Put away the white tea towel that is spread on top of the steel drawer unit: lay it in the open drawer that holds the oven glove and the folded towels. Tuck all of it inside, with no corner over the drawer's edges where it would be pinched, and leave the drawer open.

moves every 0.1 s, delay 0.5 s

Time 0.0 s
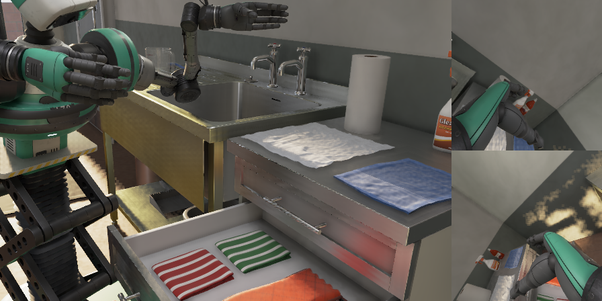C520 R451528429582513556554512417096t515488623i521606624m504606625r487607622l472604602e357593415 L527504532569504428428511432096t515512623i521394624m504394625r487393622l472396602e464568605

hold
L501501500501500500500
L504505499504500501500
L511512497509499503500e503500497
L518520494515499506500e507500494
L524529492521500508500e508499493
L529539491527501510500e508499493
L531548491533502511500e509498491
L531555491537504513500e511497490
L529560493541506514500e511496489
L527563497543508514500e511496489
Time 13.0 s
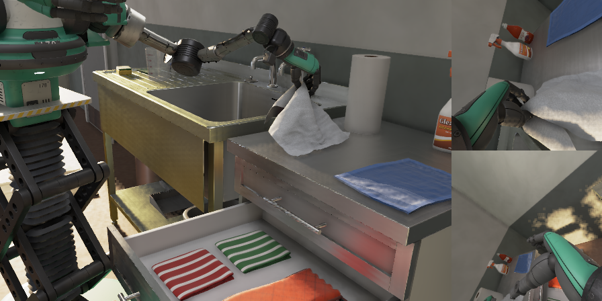C520 R451495429582513556554512417096t515488623i521606624m504606625r487607622l472604602e333540409 L557558541515589543402506521000t519458624i521444624m504456615r490459609l478456601e469541584

L475478458491505489500
L474479454490505489500i500511495
L474481453490505489500
L474485451489505490500
L474490450488504493500e499511479
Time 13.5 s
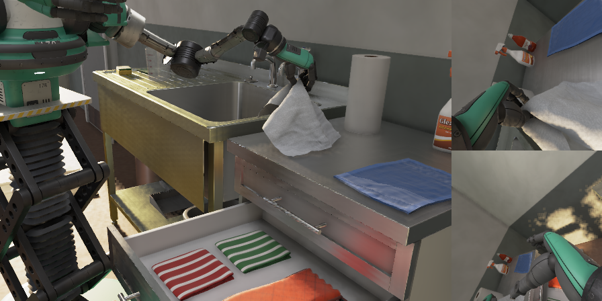C520 R451495429582513556555512417096t515488623i521606624m504606625r487607622l472604602e333540409 L551552530526590535405518524000t518459624i520444624m504456615r490459609l478456601e468543583

L476496449487504495500i499511495
L477501449487504497500
L478505449488504499500
L478508449488504500500
L479510448488504499500
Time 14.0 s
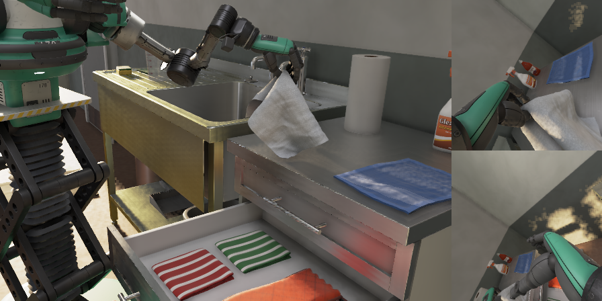C520 R451495429582513556554512417096t515488623i521606624m504606625r487607622l472604602e333540409 L539543504544588515412539526000t519459624i521445624m504456615r490459609l478456601e467549575

L481514449488503499500e490509473
L485520451490503500500
L490529454492502500500
R500500500 L496538458495502500500
L500544463497501500500
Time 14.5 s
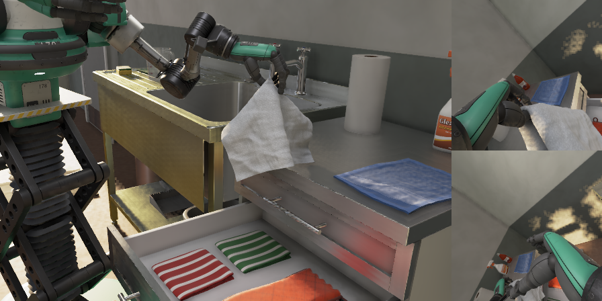C520 R451495429582513556554512417096t515488623i521606624m504606625r487607622l472604602e333540409 L527546476547588493415548523000t519459624i521445624m504456615r490459609l478456601e464555560

L504547466
L506549468
L506550470e492498476
L505551473e492496475
L503552479e490496477
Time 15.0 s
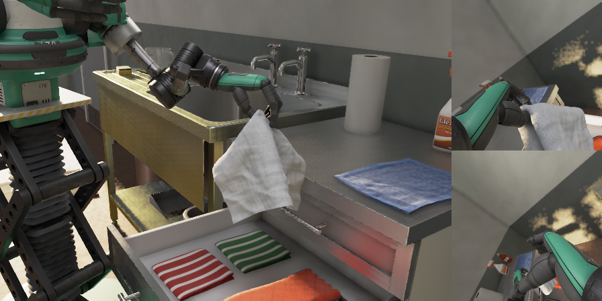C520 R451495429582513556554512417096t515488623i521606624m504606625r487607622l472604602e333540409 L523564451547586481416550519000t519459624i521445623m504456615r490459609l478456601e458559547

L499553488e489500483
L494552500e489505494
L490551512e489511506
L487547520499500500500e490514514
L485546525
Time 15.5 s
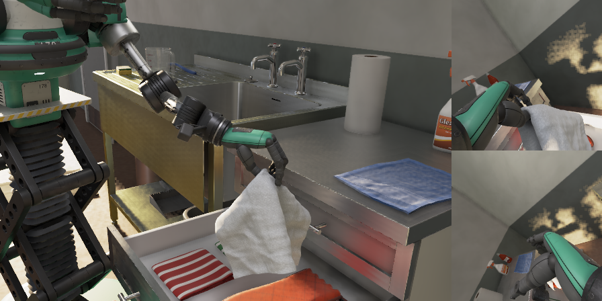C520 R451495429582513556554512417096t515488623i521606624m504606625r487607622l472604602e333540409 L525590436547586480416550520000t519459624i521445623m504456615r490459609l478456601e453558533

L483544526
L483542527
L483540527
L483538526
L483535527501500501500
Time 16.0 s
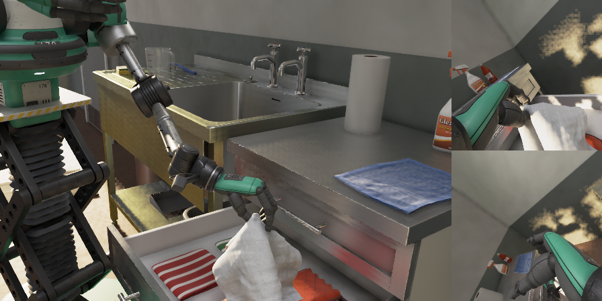C520 R451495429582513556555512417096t515488623i521606624m504606625r487607622l472604602e333540409 L519616444547586480416550519000t519459624i521445623m504456615r490459609l478456601e447564536

L484530527501500502500
L483527526501500502500
L483526526501500502500
L483525526501500502500e495505518
L484524527501500502500
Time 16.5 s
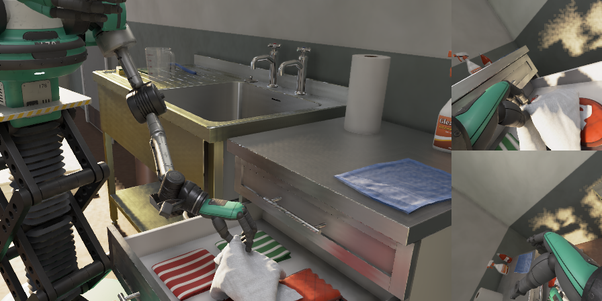C520 R451495429582513556555512417096t515488623i521606624m504606625r487607622l472604602e333540409 L511634456546586480416550520000t519459624i521445623m504456615r490459609l478456601e441570545

L485521524501500502500
L488517519501500502500
L493510512
L497504505
hold
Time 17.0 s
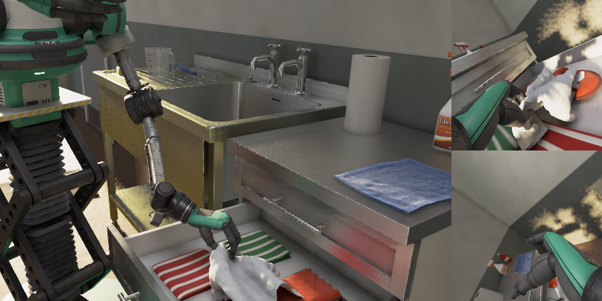C520 R451495429582513556555512417096t515488623i521606624m504606625r487607622l472604602e333540409 L502648470543588481414547521000t519459624i521445623m504456615r490459609l478456601e438573555

hold
hold
L498499505501500502500
L494499511501500503500
L491499519502500505500
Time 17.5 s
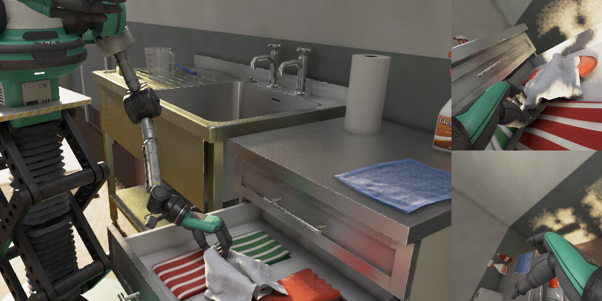C520 R451495429582513556554512417096t515488623i521606624m504606625r487607622l472604602e333540409 L499653475542589482413545521000t519459624i521445623m504456615r490459609l478456601e436574558

L487499523503500506500i499511495
L486498525503500507500
L487498524503500506500
L490498519502500505500
L492499514502500504500
Le503497508
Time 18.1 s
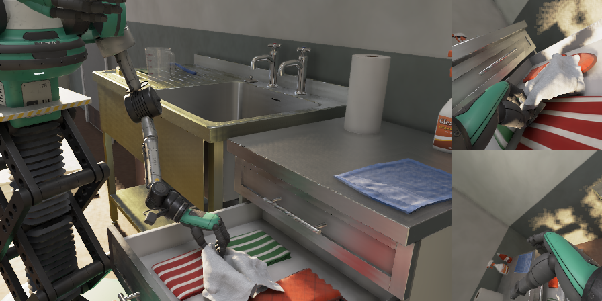C520 R451495429582512556555512417096t515488623i521606624m504606625r487607622l472604602e333540409 L495653482536592485410538522000t519459624i521445623m504456615r490459609l478456601e435575567

hold
L500500500
hold
hold
hold
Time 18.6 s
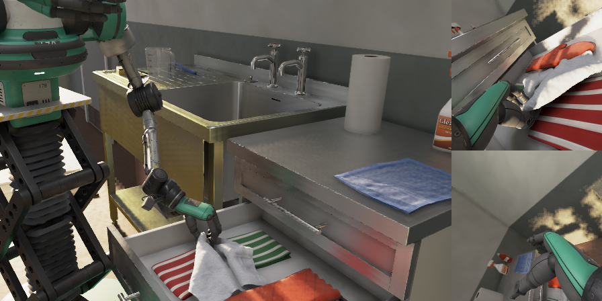C520 R451495429582513556555512417096t515488623i521606624m504606625r487607622l472604602e333540409 L490652491528595488408530523000t519459624i521445623m504456615r490459609l478456601e435573576

L500499500t495511500i499492502m500481510r499482509l496485507
Lt495519500i499484502m500472511r498477510l494476508
L501497500t495527499i499475502m501471509r498473509l494474507
L501495499t499520500i500480501m501481502r499477505l497478503
L501491499t501513500i500487500m500486500r500485503l499483501
L500488499499500499500i501495500m500492500r500487501l501489499
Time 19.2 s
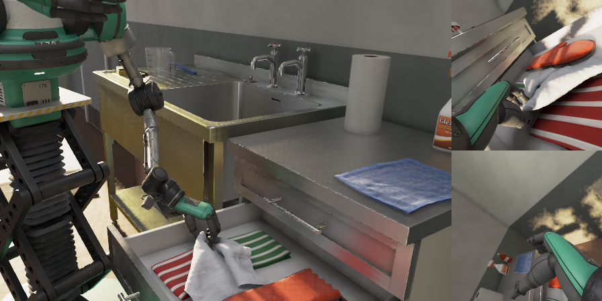C520 R451495429582513556555512417096t515488623i521606624m504606625r487607622l472604602e333540409 L490652491528595488408530523000t518460624i521445623m504453617r490456612l477453603e435573576

L500480499498500497500m500496500l501494499
L500473498498500496500
L500464497498500495500
L499458496498500494500e505494512
L499455496497500493500e506493511
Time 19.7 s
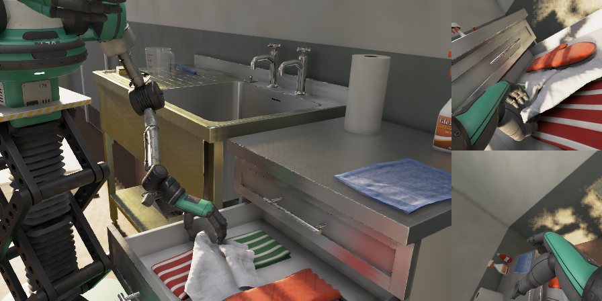C520 R451495429582513556555512417096t515488623i521606624m504606625r487607622l472604602e333540409 L490648490529595487408531523055t515488624i521418626m504418626r488420622l472417609e436573578

L499457496497500494500e505494510
L500462497498500495500
L500469498499500496500
L500478498499500497500
L500486498499500498500
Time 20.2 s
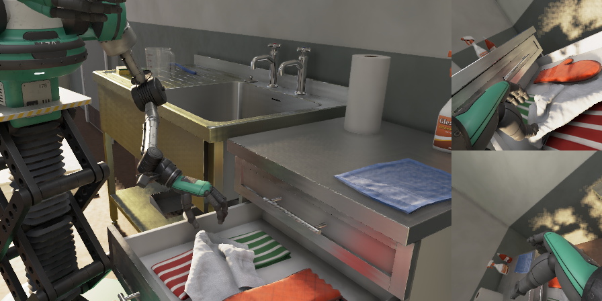C520 R451495429582512556555512417096t515488623i521606624m504606625r487607622l472604602e333540409 L490630489538591484411541522056t515489624i521418626m504418626r488417622l472416609e437570584

L500493499
hold
hold
hold
hold
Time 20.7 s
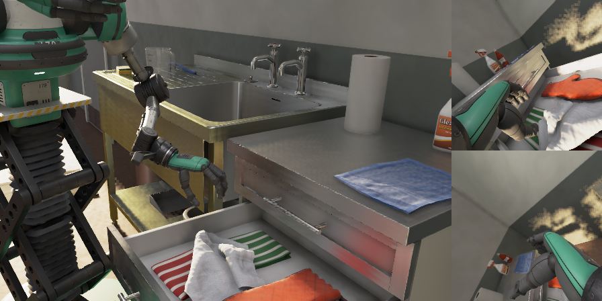C520 R451495429582513556555512417096t515488623i521606624m504606625r487607622l472604602e333540409 L490616488544588481414547520056t515489624i521418626m504418626r488417622l472416609e438569586

hold
hold
hold
hold
hold
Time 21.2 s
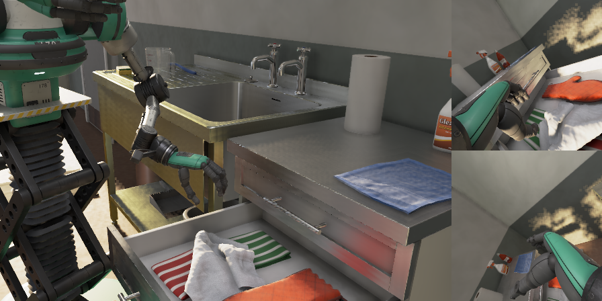C520 R451495429582513556554512417096t515488623i521606624m504606625r487607622l472604602e333540409 L490615487544588481414547520056t515489624i521418626m504418626r488417622l472416609e438569586

hold
hold
hold
hold
hold
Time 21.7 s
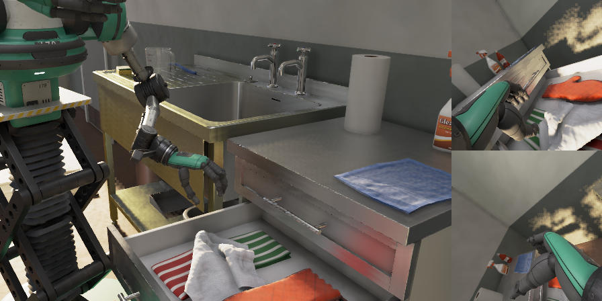C520 R451495429582513556554512417096t515488623i521606624m504606625r487607622l472604602e333540409 L490615487544588481414547520056t515489624i521418626m504418626r488417622l472416609e438569586

done
